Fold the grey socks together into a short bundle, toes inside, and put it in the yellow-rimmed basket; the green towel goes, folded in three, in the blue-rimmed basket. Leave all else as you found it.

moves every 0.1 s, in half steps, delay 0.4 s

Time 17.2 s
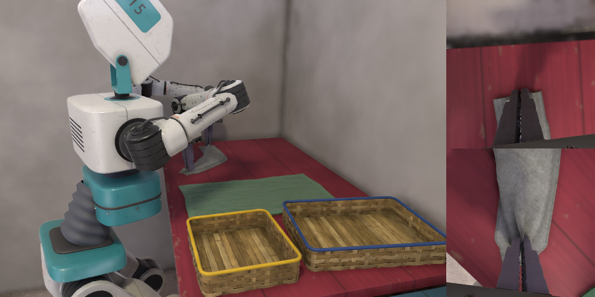C517 R465615552507599508577500436005e506533489 L479615637494598520595500530003e411540608

hold
R500500500
hold
hold
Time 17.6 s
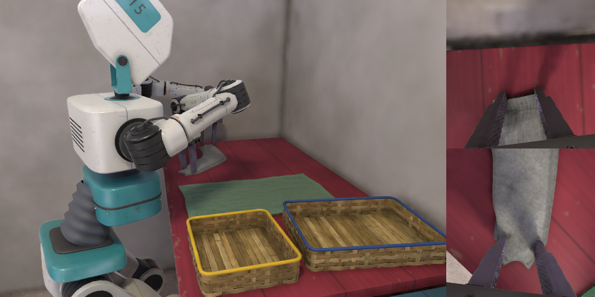C517 R465616551507599508577500436044e506533488 L479615638494598520595500531048e411540608

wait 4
R505484496 L500484496500508500500
R511464492 L503466490497516501500
R518446483e510468473 L505448478496522500500e488474498
R526440476e515464463 L503442468496528500496e483470498
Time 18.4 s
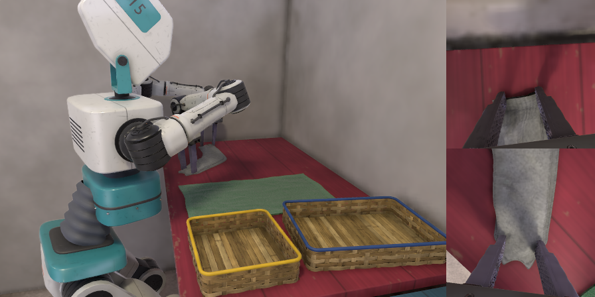C517 R465615551507599508577500436048e506533488 L479615638494598520595500531048e411540608

R526452473 L499456463496532500500e479480500
R522468475500502500500 L498474465496534503500e481490501
R519478476 L497486467496536503500e486492501
R519484476498502499500 L497490467496536503500
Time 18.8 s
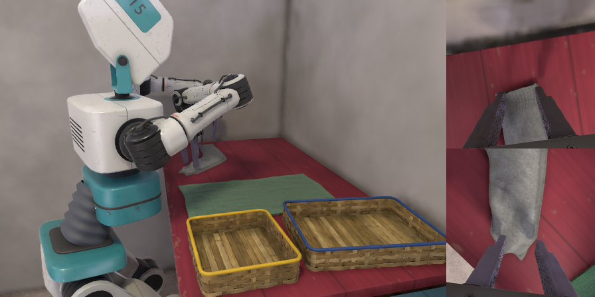C517 R469605548507599508577500436048e509527483 L480605634497598518599500514048e408536607

R519488476498504499500 L495492466498534504500
R522488475 L495494463498534504500
R523490474499502502500 L495496461496534503500
R524492472499502502500 L495498459496534503500
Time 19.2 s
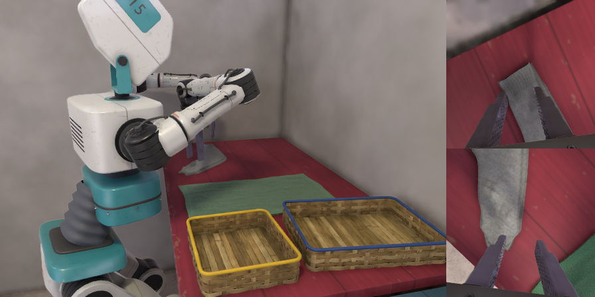C517 R473599542507599508576500435048e512524476 L479601626501599516599502487044e404534608

R522492471500504500500 L493500458498534504500
R522490471 L493500458498534504500
R522492471498502499500 L495498459496536503500
R524494472498502499500 L495498459495536504500e496496500
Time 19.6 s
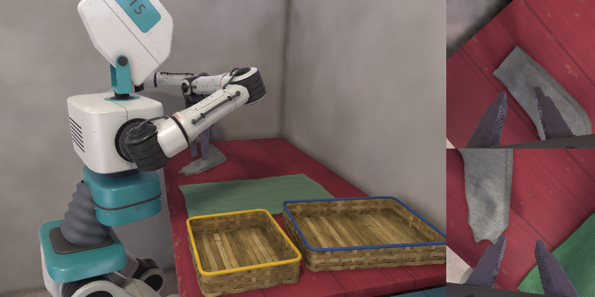C517 R478597537506599508575500434048e515524471 L478600618502599514593503464044e402534608

R524492472500504500500 L493500458497534505500e496492498
R523492469 L493500458498534504500
R522492471498502499500 L493500458496534503500
R524490472498502499500 L493500458496534503500
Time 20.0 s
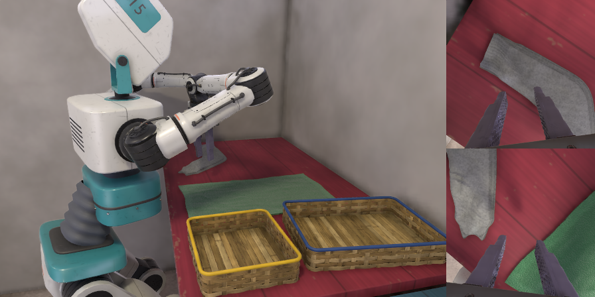C517 R483595530507599508573500432048e520523462 L476599608503599511577505437044e399533609

R524490472500502500500 L491500457496534503500
R524492472500504500500e506494463 L491498457498534504500
R522492471 L493498458498534504500
R522492471500502500500 L493498458495536504500
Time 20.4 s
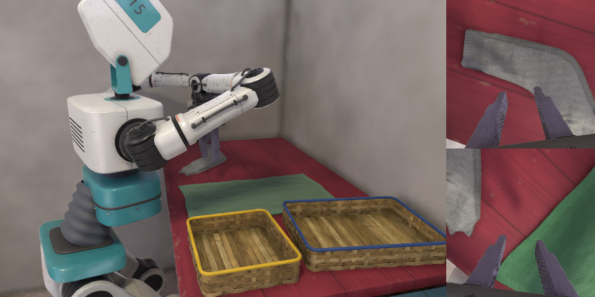C517 R489593523507599507572500431048e522523454 L475599598504600509558505418044e399533609

R524492472500502500500 L493500458495536504500
R524492472498504499500 L493500458498534504500e506492497
R522492471 L493498458498534504500
R522492471500502500500 L493498458496534503500
